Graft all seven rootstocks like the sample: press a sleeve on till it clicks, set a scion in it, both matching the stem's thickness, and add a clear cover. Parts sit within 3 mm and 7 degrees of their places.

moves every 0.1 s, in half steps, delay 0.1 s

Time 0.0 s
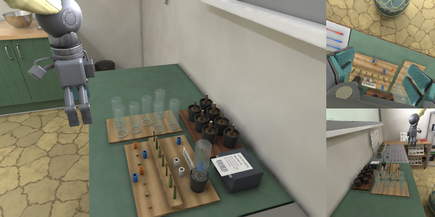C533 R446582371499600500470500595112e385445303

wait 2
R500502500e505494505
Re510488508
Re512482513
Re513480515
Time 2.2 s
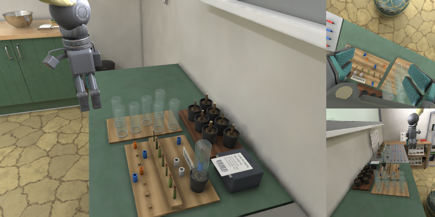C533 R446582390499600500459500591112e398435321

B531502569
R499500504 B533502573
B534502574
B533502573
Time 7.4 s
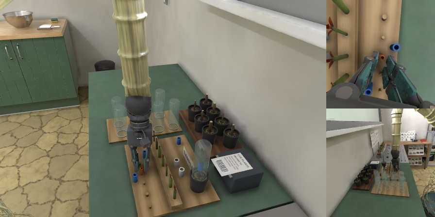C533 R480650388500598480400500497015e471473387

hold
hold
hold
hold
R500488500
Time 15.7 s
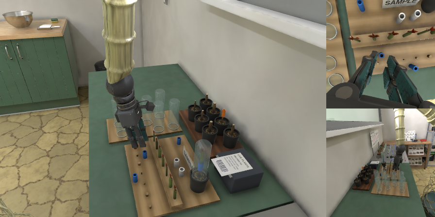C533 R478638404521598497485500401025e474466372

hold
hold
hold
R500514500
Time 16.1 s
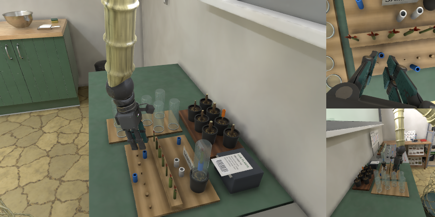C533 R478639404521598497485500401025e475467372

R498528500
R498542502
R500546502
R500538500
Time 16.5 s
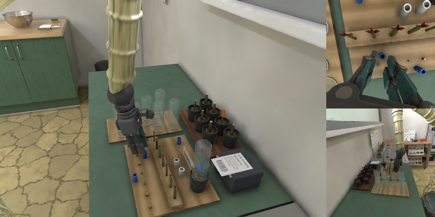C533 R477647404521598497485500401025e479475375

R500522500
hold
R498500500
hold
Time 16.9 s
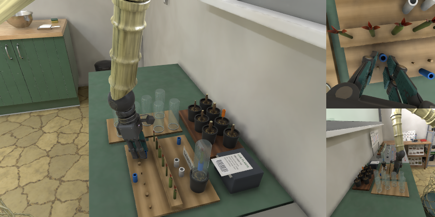C533 R478650404521598497485500401025e481478375

R500500500500498500475
hold
hold
hold
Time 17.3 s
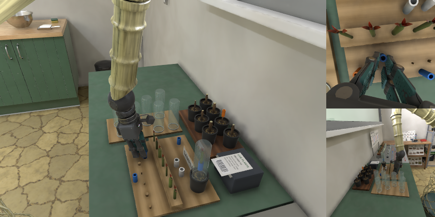C533 R478650404521598497486500401015e481478375

hold
hold
R498486500
R498466500
R500438500e462438488
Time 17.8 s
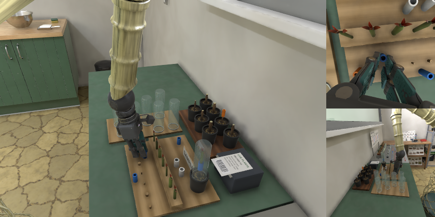C533 R478649404521598497486500401015e481477375

R502414502e445416482
R506400510e436408476
R515398518e446418458
R528404531e476442433
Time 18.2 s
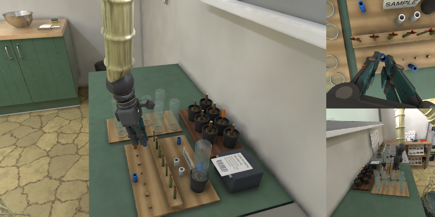C533 R478632405521598498486501401015e470460371

R540414543500502500500e504470423
R554432555500504502500
R563450567500504500500
R569470576500504500500
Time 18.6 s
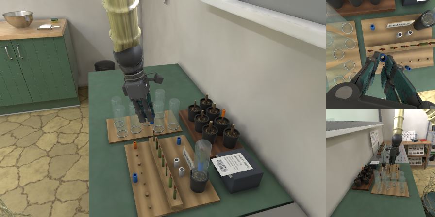C533 R487613414520598497485500401015e469452356

R570484581500504500500e535540510
R573494579500504498500e535546520
R573500577
R573502577500502498500
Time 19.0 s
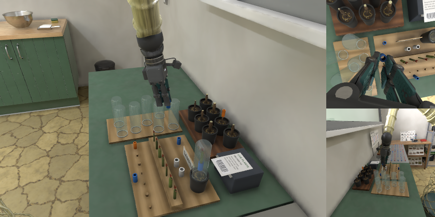C533 R502609431520598496482499402015e477460356

R572500581500504498500
R573502579
R573502579502502498500e524558540
R573502579502504498500e522562542
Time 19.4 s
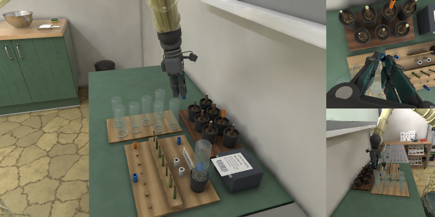C533 R520609450520598495480499402015e483475367

R573504577
R573508579500504498500
R571512579
R566524574503502497500
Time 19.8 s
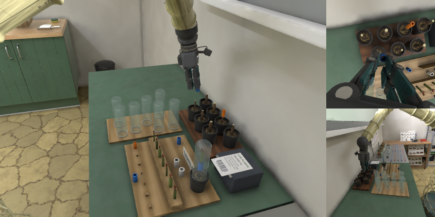C533 R536610468519598494477499403015e486490379

R558534562503502497500
R536536541
R516532520
R503518505
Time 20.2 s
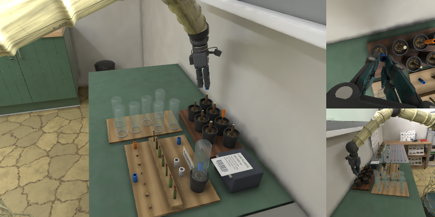C533 R547618479519598495475500403015e486503388

hold
hold
hold
R500510500
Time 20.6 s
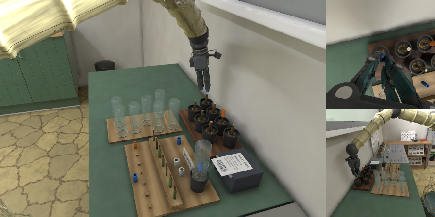C533 R547619479520598495476500403015e486503388

R498520500e506516501
R498524502
R498522500
R498522500
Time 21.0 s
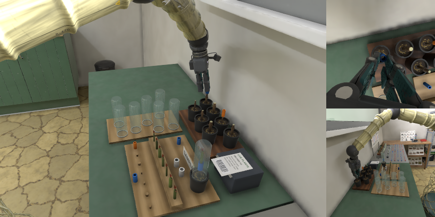C533 R547622479520598495475500403015e487506389

R498524500
R500526502
R500528500
R500532500
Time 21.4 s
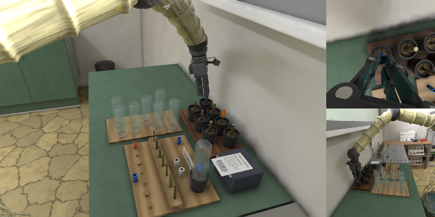C533 R546627479521598495475500403015e487508390

R500540500
R500542500
hold
hold
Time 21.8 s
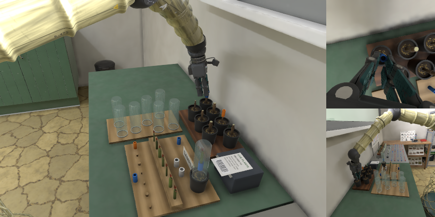C533 R546628479523597495475501403015e486509392

hold
R500516500
R500500500
R500496500
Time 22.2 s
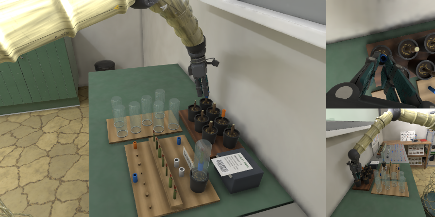C533 R546628479522597495475500403015e486509391

R498496500502500502510
hold
R498498502
R500500500
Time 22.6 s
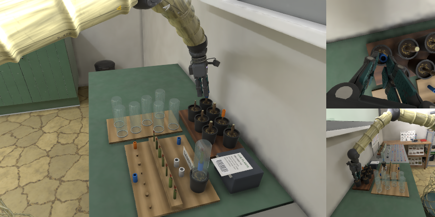C533 R546628479520598495475500403025e487508390

hold
hold
hold
hold
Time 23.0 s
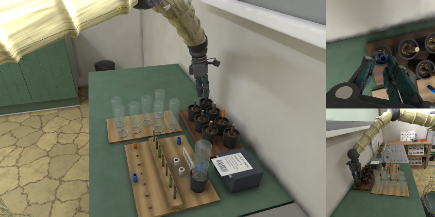C533 R546628479520598495475500403025e487508390

hold
R500486500
R498468500
R497442497
R490424488e500450473
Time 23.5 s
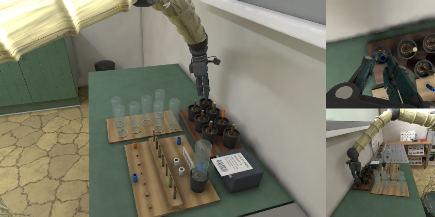C533 R546623479520598495475500403025e487504389

R477434466e502436455
R461456442e502428445
R451478424e501428439
R445492414e499432438
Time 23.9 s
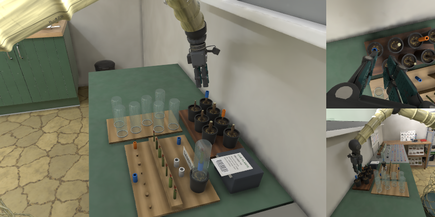C533 R542612472521598495475501403025e487493381

R442500410498500502500e495438439
R441500412e492442443
R441498412e492446443
R441498412
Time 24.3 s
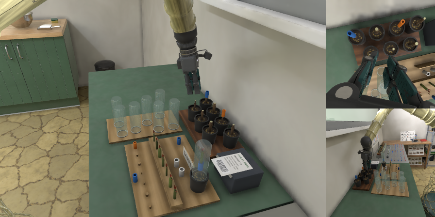C533 R530611453521598495476501403025e485478367

R441500412
R443502412
R448516421e488468463
R455534433e496486483
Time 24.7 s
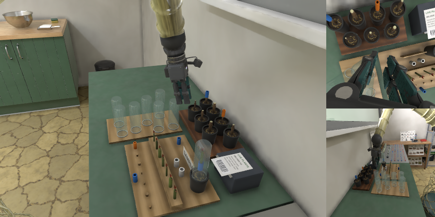C533 R516611432521598495476501403025e481465355

R474566458e504512517
R489588483e510536547
R497598497e514552558
R500590500e514552556
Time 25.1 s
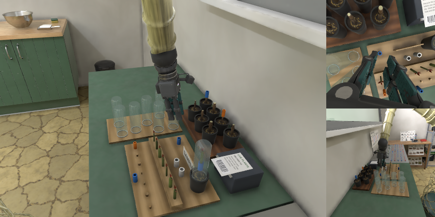C533 R511623424520598495476500403025e482468359

R498566500e510540541
R498540500
R500516500
hold
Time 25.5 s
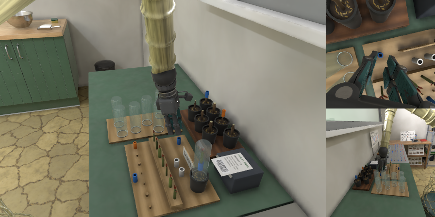C533 R511639424520598494475499403025e484478369

hold
hold
hold
R498512502
R497528503
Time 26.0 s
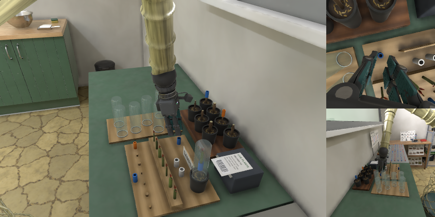C533 R511639424520598495475500403025e484478369

R500544502
R500550502
R500538500
R500520500
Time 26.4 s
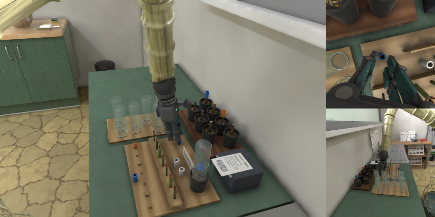C533 R511647424520598495475500403025e485483374

R500506502
R498502500
R498500500
R498500500500500500475
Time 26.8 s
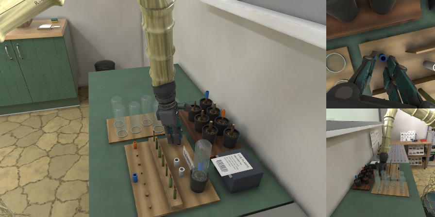C533 R511650424520598495475500403025e485485376

hold
hold
hold
hold
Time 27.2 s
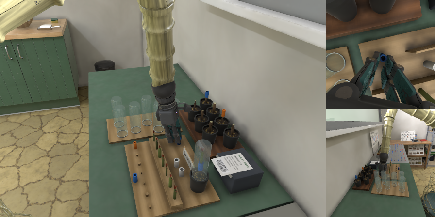C533 R511650424520598495475500403015e485485377

hold
R500484500e503492486
R498466502e501478476
R495440503e495460464
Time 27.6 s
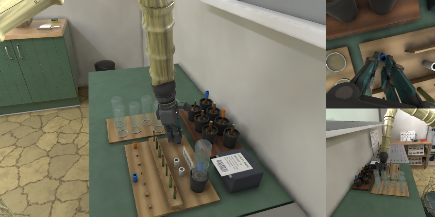C533 R511648424520598495475500403015e485484375

R497416503e490448453
R512404503500502500500e496448436
R534404501500506500500e506460428
R564420499500516500500
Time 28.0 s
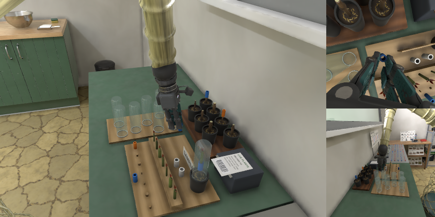C533 R514627425520598495474500404015e484472361

R586442498500526502500
R601462497498528502500
R607476497498528500500
R607486497500528498500e527538489
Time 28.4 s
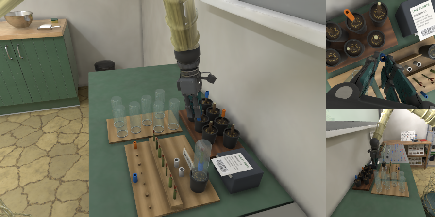C533 R535618424517598490455499411015e489475353

R608490495500528498500e526542493
R602496493500524498500e524544501
R591502495500520498500e521544505
R564510496
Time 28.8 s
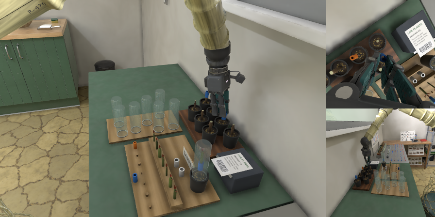C533 R555617423515598487441499420015e494483352

R537514498
R515508499
R500502500500500498500
hold
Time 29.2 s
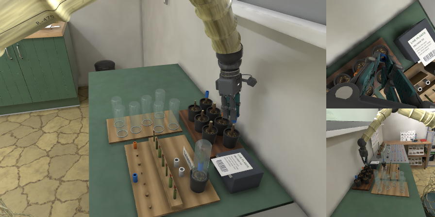C533 R563619423516598487438500421015e497489353

R498498500
hold
hold
R500508500
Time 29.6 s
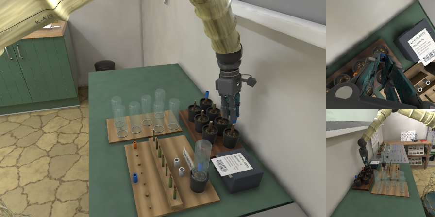C533 R563619423516598487438500421015e496489353

R502516500
R502520500
R500520502
R498522500
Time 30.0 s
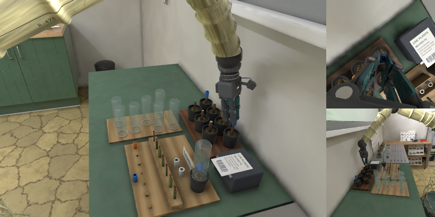C533 R563624423516598487438500421015e497491355

R498524500
R500524500
R500526500
R500530500
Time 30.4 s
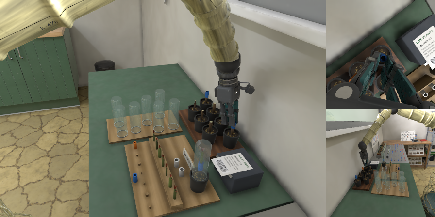C533 R563627423517598487438500421015e497493356

R500538500
hold
R500538498
hold
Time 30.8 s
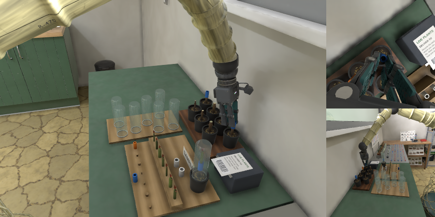C533 R563628423518597486438500421015e497494358

hold
R500514498
R500500498
R500496498
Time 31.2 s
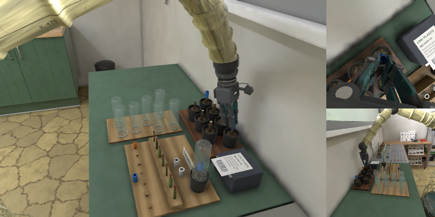C533 R563628423517598486438500421015e497493358

R500496500502500500510
R500496500500500500500
hold
hold
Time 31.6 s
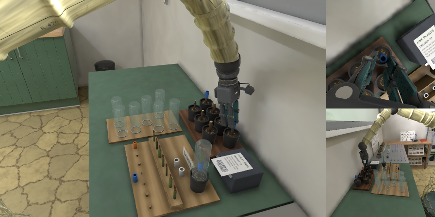C533 R563627423516598487438500421025e497493357

hold
R498500502
hold
hold
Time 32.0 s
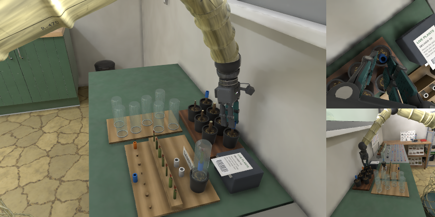C533 R563628423516598487438500421025e497493356

hold
R498486502e500494490
R493468503500500500503
R483442504
R470422506500504500500
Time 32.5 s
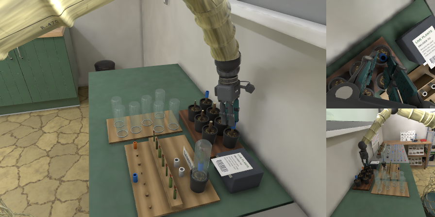C533 R562623423516598487438500421028e496489354

R453414500500514500500
R436416492500524500500
R427422486500528500500e462426479
R423426485500528502500e460430479
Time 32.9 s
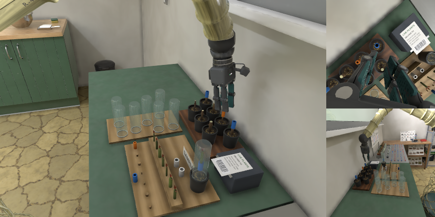C533 R553607423515598486431501428028e491477352

R422428483498530502500e457432482
R421428485498530502500
R421428485500530502500
R421428485500530502500
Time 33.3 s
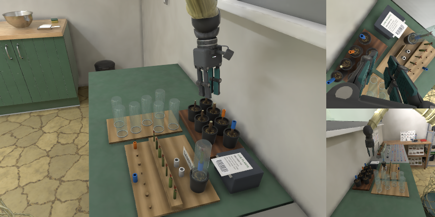C533 R537591420512598483417501444028e481461347

R422428483498530502500
R421430485498528502500
R423434485500528502500
R428442484500528502500e452456475
